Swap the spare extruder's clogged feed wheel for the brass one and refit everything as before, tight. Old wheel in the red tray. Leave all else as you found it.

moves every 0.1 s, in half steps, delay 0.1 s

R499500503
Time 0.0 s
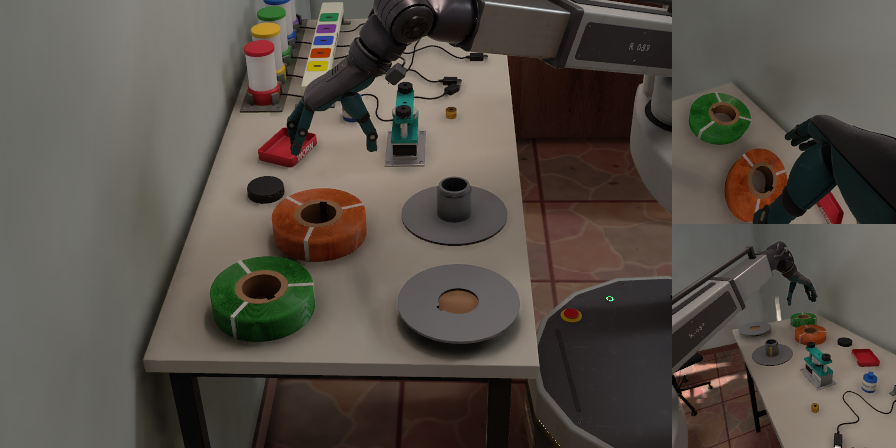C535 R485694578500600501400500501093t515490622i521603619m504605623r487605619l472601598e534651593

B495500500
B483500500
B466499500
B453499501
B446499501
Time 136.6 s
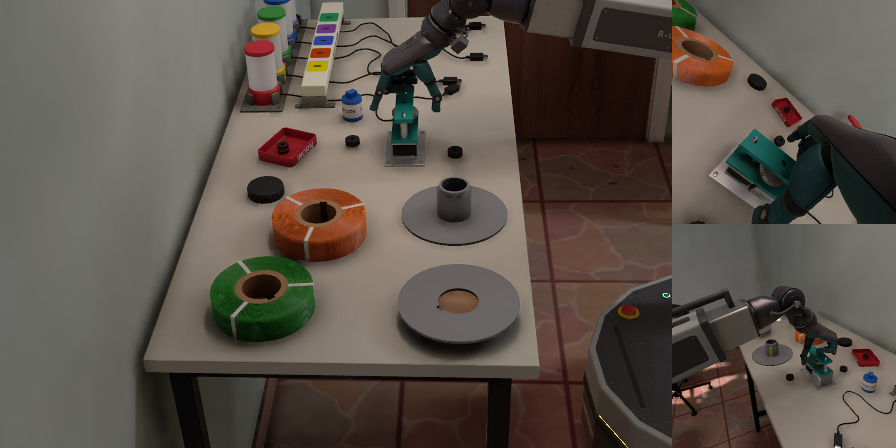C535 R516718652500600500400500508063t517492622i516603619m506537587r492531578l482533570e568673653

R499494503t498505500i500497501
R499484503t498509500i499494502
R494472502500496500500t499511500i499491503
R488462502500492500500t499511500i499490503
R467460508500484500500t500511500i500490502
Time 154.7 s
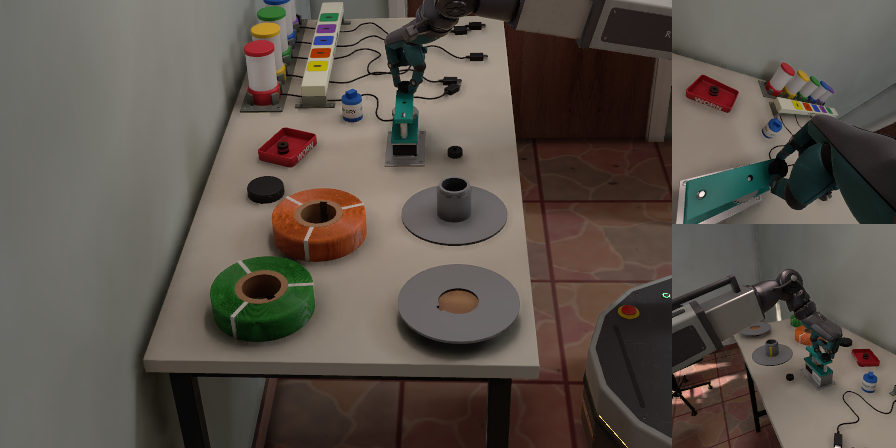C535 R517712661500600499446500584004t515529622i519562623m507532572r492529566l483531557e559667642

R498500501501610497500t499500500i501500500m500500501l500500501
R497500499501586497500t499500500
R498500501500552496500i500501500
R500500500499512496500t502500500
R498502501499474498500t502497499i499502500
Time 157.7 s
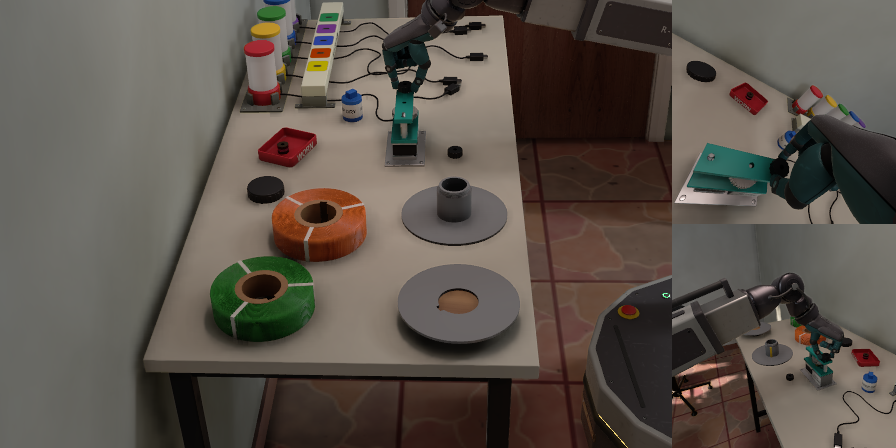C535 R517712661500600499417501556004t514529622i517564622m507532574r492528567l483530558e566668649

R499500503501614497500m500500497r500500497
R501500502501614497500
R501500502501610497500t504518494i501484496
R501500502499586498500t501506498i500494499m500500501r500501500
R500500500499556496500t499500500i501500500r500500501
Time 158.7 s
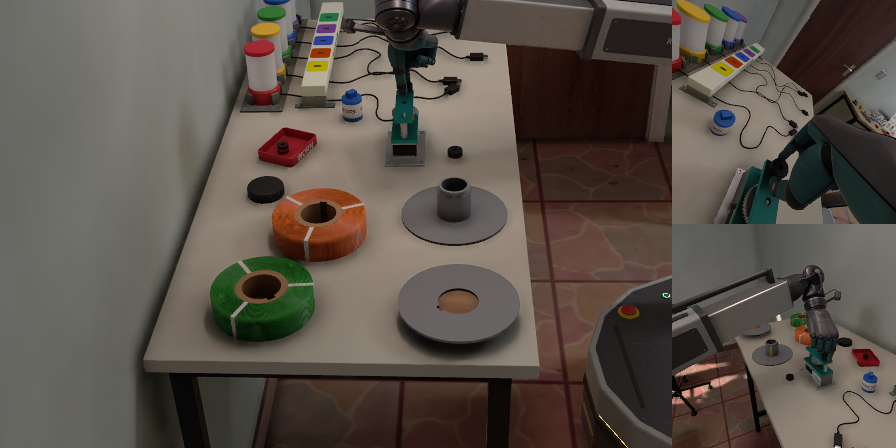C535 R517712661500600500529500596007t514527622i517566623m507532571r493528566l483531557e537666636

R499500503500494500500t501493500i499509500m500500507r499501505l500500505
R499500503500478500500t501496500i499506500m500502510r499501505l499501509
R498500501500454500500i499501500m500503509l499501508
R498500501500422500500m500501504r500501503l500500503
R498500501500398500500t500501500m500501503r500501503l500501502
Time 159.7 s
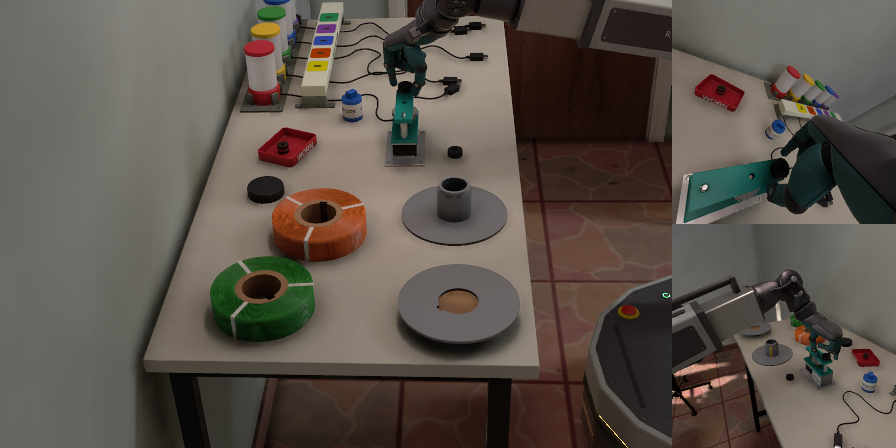C535 R516712661501600500426501567019t515521622i515574623m507535585r492531577l482532568e563667646

R499500503499386503500t500503500i500498500m500501501
R498498501498386501500t500506500i500494500
R498498501498386501500t500509500i500491500
R498498501498386501500i500495500
R498500501498396501500t500505498i500495499m500500499r500500499l501500500
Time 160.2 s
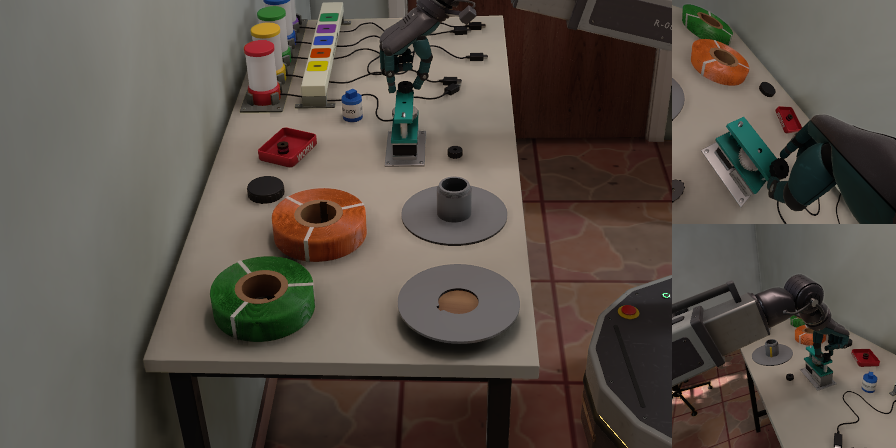C535 R516712661501600501404501471011t515526622i516569623m506536587r491531578l482532570e565667668

R499500503498422501500t500512496i501488498m500498496r501499496l501500497
R497500503498458501500t500520492i503480494l502499496
R497498503497500499500t500522492i503480494m500498496r500499496
R496500501497538499500t500524491i504478493m501498496r500499496l501499496
R496500501499578498500m501498496r500499496l501499496
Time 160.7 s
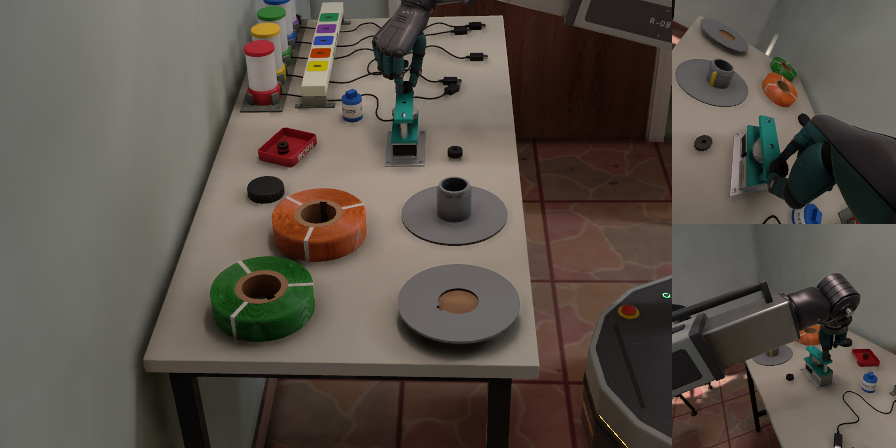C535 R516712661500600501432500427005t518529621i516563622m506534583r492531575l483531566e557667678

R499500503500602500500i503479494m500499496r500499496l501500496
R499500503501612502500t502524491m500499496r500499496l501500496
R499500503501614502500m500499496r500499496
R497500503500614500500t504523491i503478493m500499496r500499496l500500497
R499500503500614500500m500499496r500499496
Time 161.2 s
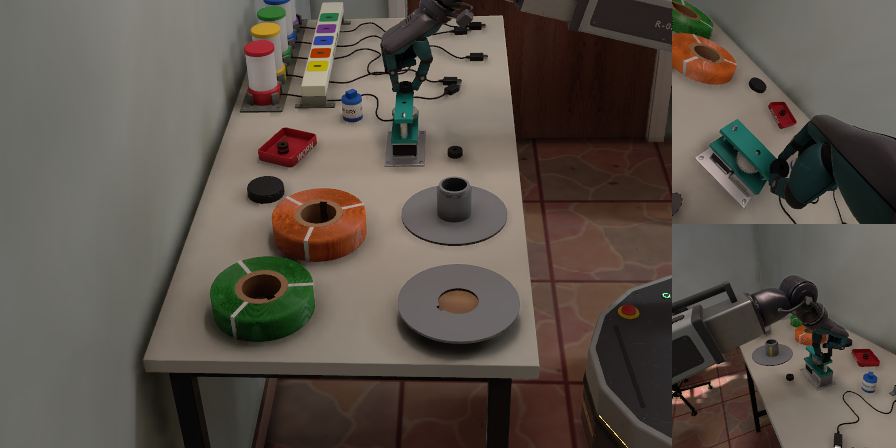C535 R516712661500600500400500504004t515529622i516563622m507532577r492529569l484531560e568668661

R500500504500614500500
R500500504500614500500m500500497r500500497l500500499
R501500502502614499500
R501500502501614497500i502480494m500501498r500500497
R501500502499614498500
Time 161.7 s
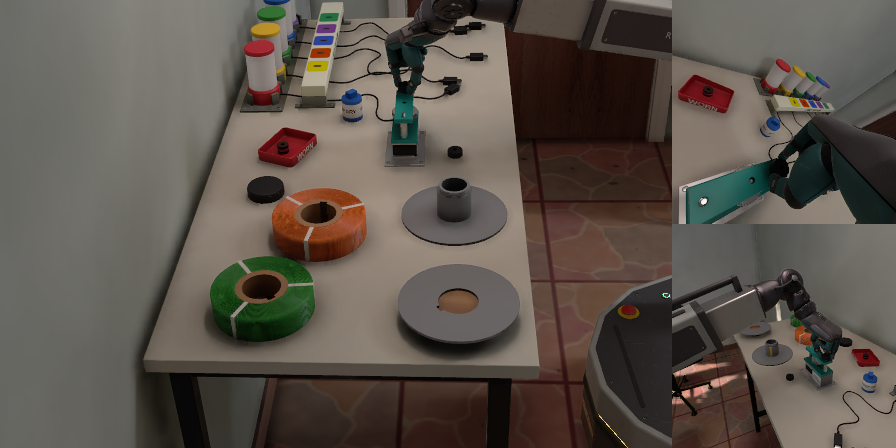C535 R516712661499600500451500587003t516529622i517563622m507532572r492528566l483531557e558667641

R501500502499604498500t502514496i501487497r500500499
R501500502500576496500t500502500i501498500m500500501r500500501
R501500502499540496500t500499500i501500500
R501500502499500496500i501500500
R500500500499462498500t500500499i500501500
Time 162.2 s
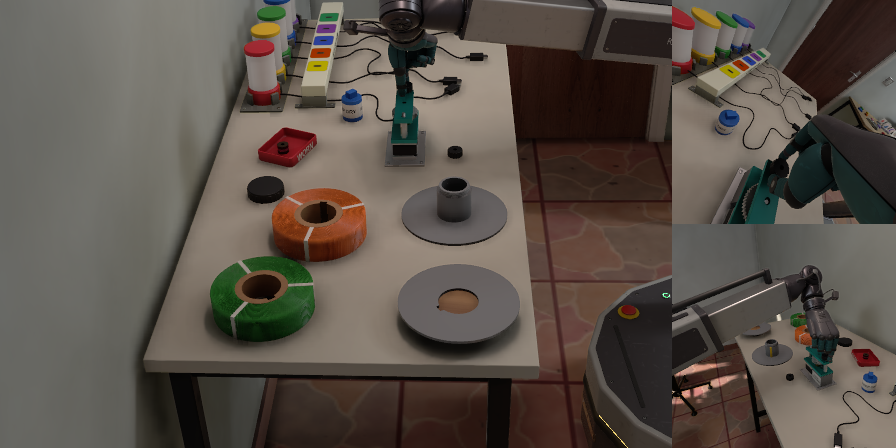C535 R517712661499600500525500597006t516528622i516565623m507532571r492528566l483530557e538667636

R500500500500422500500t500499500i500501500
R498500501500398500500t499496500i500504500
R498500501500388500500t499492500i500508500m500501503r500501505l500501504
R498500501500384500500i499508500m500500507r500501506l500500505
R499500503501384502500t499497500i499505500m500502510r500500505l499501509
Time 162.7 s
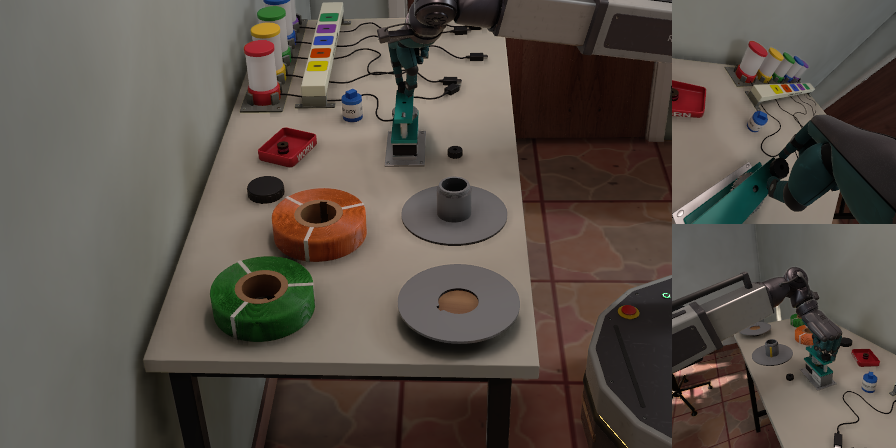C535 R516712661501600500459500591013t516523622i516570623m507532572r492528567l483531558e555667639

R498500501499386503500i499501500m500501506r499502507
R498500501499386503500m500501503l499502505
R498500501499386503500t500504500i500496500m499503506r499502505l500501506
R499500503499386503500t500508500i500493500
R499498503498386501500t500510500i500493500
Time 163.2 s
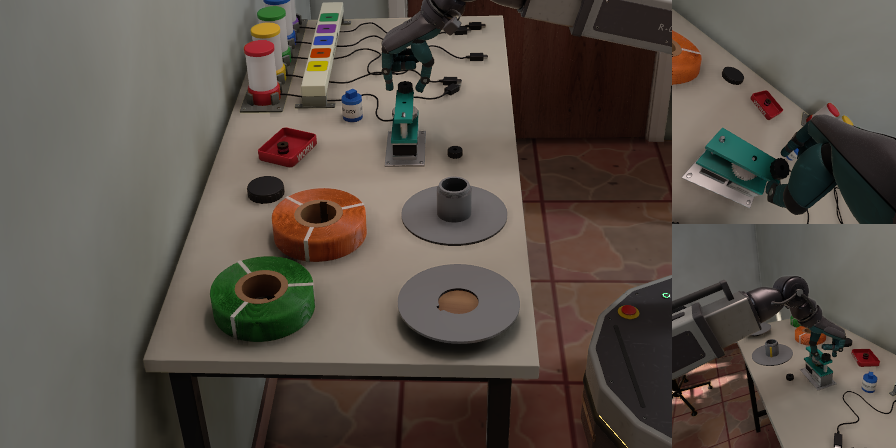C535 R516712661501600501401501512018t515521622i515574623m507534582r491531577l482532568e568668659

R498498501498386501500t500504500i500493499
R498498501498396501500t500499500i500496500
R497500503498422501500t500505498i501495499m500499499r500500498l500500499
R497500503498458501500t500514495i502487497m501498496r500499496l501500497
R499500503498498501500t501522492i503479494l502499496
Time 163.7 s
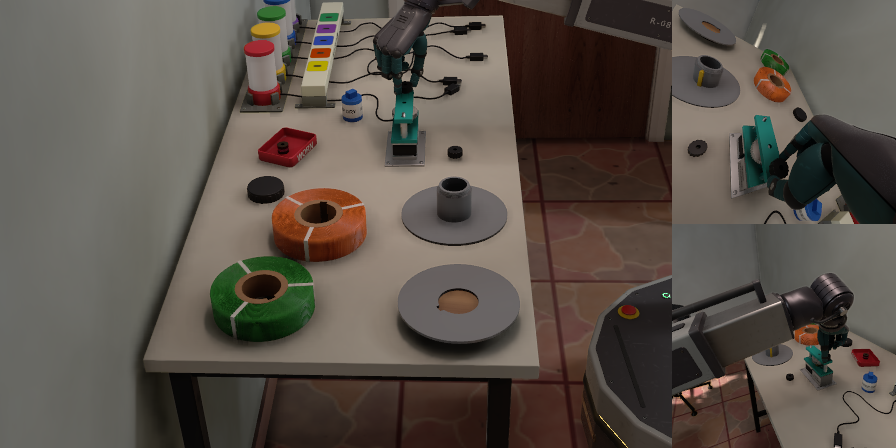C535 R516712661500600501430501429009t516527622i515565623m506536586r491531579l482532570e557667677

R498500501497538499500t501523491i504478493m500498496r500499496l502499496
R498498501499578498500t501522492m500498496r500499496l502499496
R499500503500604500500m500498496r500499496l501499496
R498500501501612502500t504522492i501479493m500499496r500499496l501499496
R498500501501614502500t506521492m500499496r500499496l501500496
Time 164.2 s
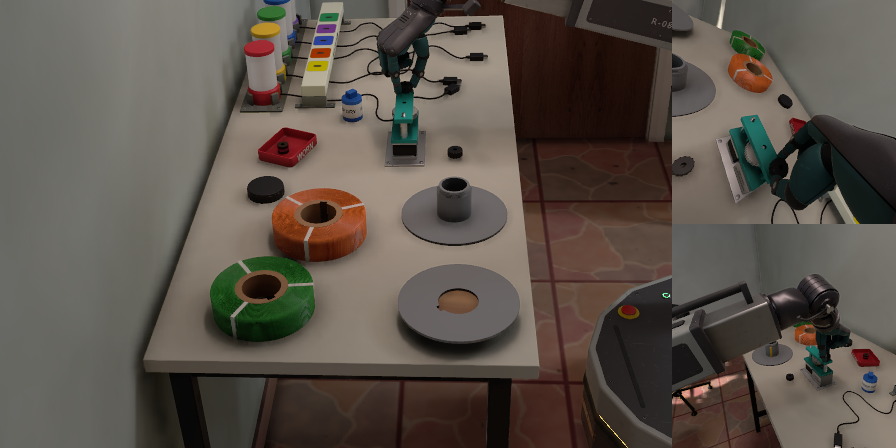C535 R516712661501600500407501464004t513529621i519563622m507533580r491530573l484531563e564668670

R499500503500614500500t507522492m500499496r500499496
R499500503500614500500m500499496r500499496l500500498
R499498503502614499500t506521492m500499496r500499496l500500498
R501498502502614499500
R500500500502614499500m500500497r500500496l500501499
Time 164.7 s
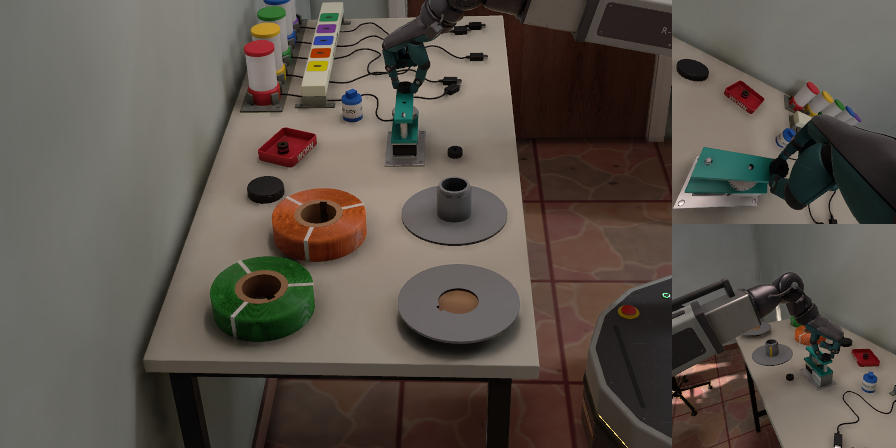C535 R516712661501600499421501561004t515529622i516563622m507532574r492528568l484530558e565668648

R500500500502616499500
R500498500501614497500
R500498500501602497500t502513496i501487497r500500499
R498498501501578497500t500502500i500498500m500500501r500500501
R498498501499542498500t500499500i501500500
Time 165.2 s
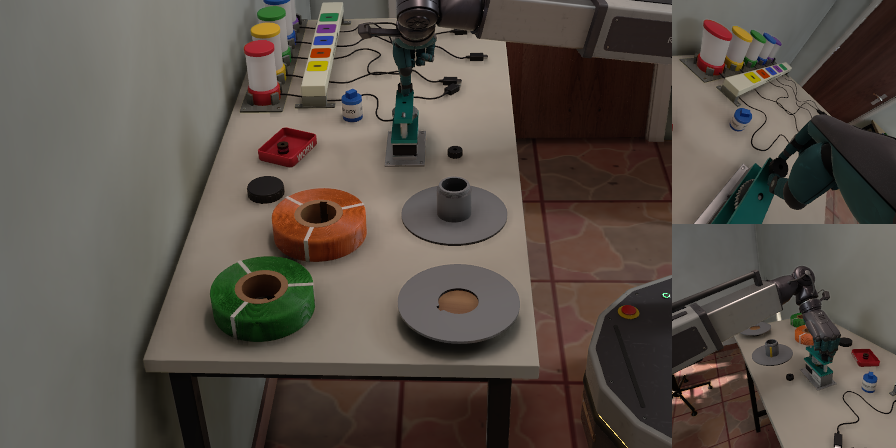C535 R517712661499600500508500600004t516529622i516563622m507532571r492528566l483531556e543667636

R498500501499500498500i501500500
R498500501499462498500t501500500i500501500
R498500501500424500500t501499500
R498500501500398500500t500496500i500503500
R498500501500386500500t500494500i500508500m500502505r500500503l500500506
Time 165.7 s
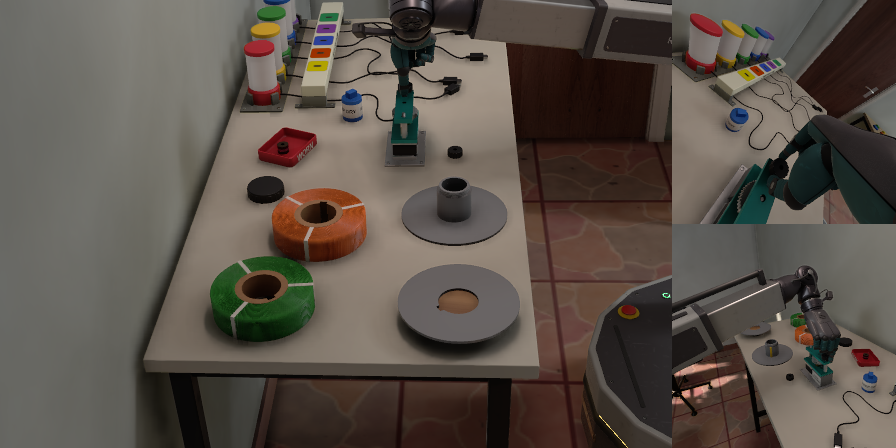C535 R517712661500600500498500600007t516527622i516566623m507532572r492528567l483531557e545667636

R498500501501386502500t499495500i500509500m500501506r500501506l499500505
R498500501501386502500i499506500m500500508l499501509
R498500501501386502500i499501500m500502508r500501503l499500504
R498500501499386503500m500503507r500501503l500501504
R500500500498386501500t500504500i500498500m499504506r500502505l500501506
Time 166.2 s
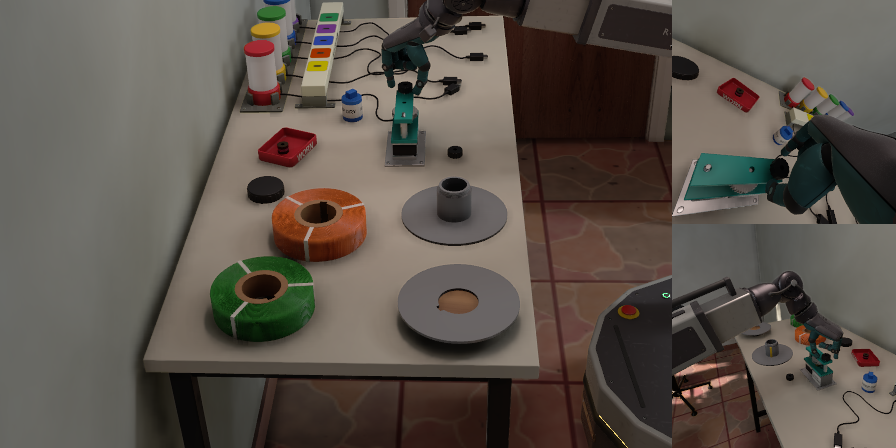C535 R516712661501600501413501550018t516521622i515575623m507533581r492529573l482531565e566668650

R499498503498386501500t499508500i500495500
R499498503498386501500t499511500i500492500
R498500501498386501500t500504500
R498500501498396501500t500498500i501494500
R497500503496422501500t499503499i500497500
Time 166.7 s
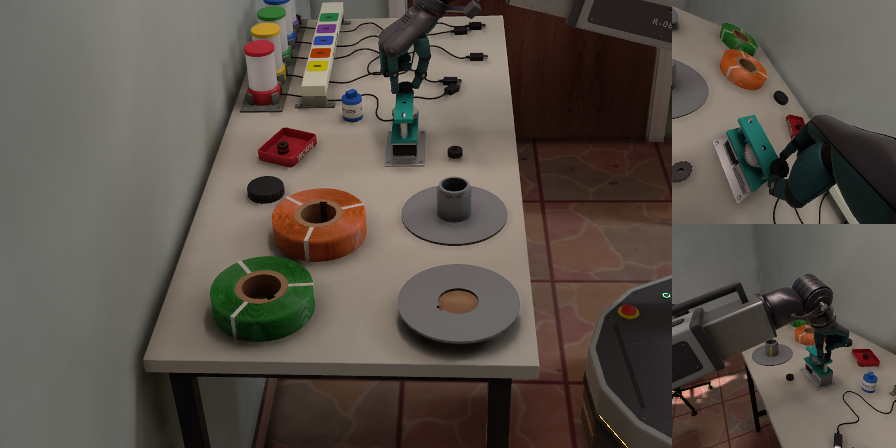C535 R517712661500600502412501452009t516527623i515567623m506537587r492531578l482532570e563667672

R497500503497452499500t499511497i501491499m500499498r500500497l500500499
R498500501497480499500t501520493i503483495m501498496r500499496l501499496
R498500501497494499500t501524491i504477493m501498496r500499496
Rm500498496r500499496l502499496
Rm500498496r500499496l502500496
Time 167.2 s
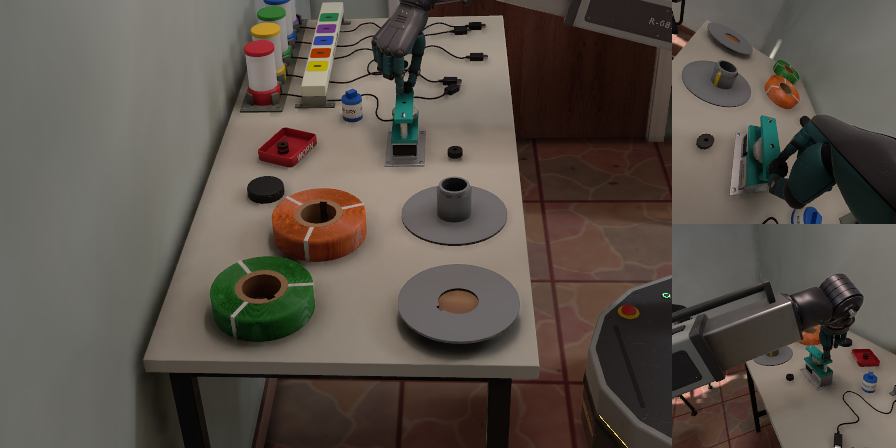C535 R516712661499600500437499422006t516529622i516563622m507535583r492530575l483531567e555667679

R498500501500506500500t502523491m500499496r500499496l501500496
R498500501500522500500m500499496r500499496l501499496
R498500501500546500500m500499496r500499496l500499496
R498500501499578498500m500499496r500499496
R498500501500602500500t504523491m500499496r500499496l500500498
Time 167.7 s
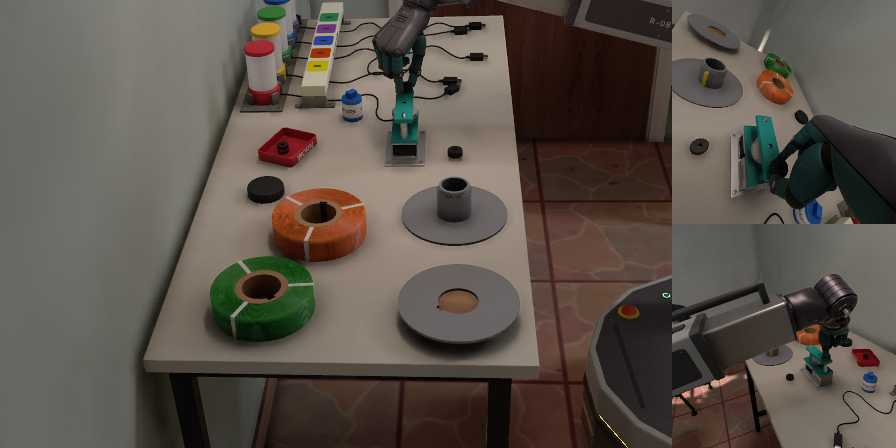C535 R516712661500600500425500434004t515529622i517563622m506533577r492529570l484530560e559667677

R498500501500612500500m500499496r500500496l500501498
R498500501500612500500
R498500501502612499500t505523491m500500497r500500497
R498500501502614499500
R499500503503614501500
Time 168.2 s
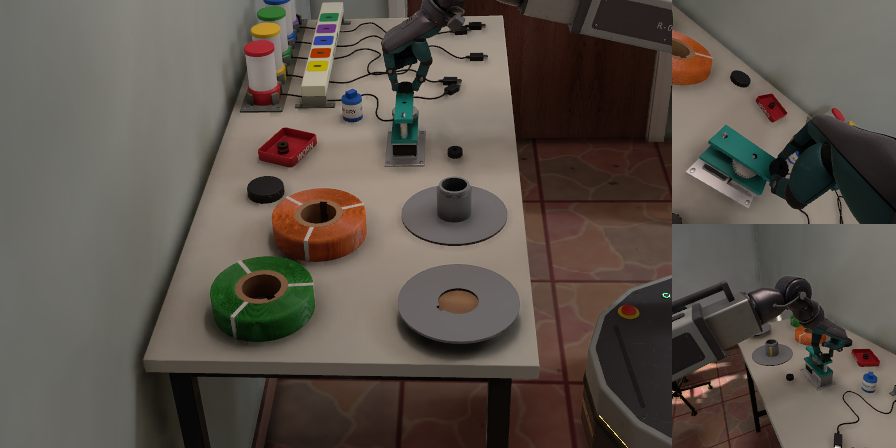C535 R516712661501600499403501524003t514529622i517563623m507532572r492528565l483531557e568668657

R499500503502614499500t506523491m500501499r500501498
R501500502502614499500
R500500500501614497500
R500500500501614497500
R498498501501604497500t504514495i501486496
